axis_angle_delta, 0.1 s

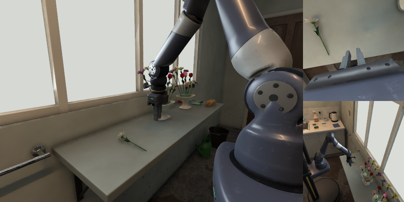R 424 -229 109, 6 -12 -99, -14 -98 11, 20. Base. Camera 205 390 324, 36 -91 -21, -93 -37 0

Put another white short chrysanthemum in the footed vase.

position: 1.9 3.5 -1.1; rotation: 0.38 0.89 -0.26 9.6
base: 0.0 0.0 0.0
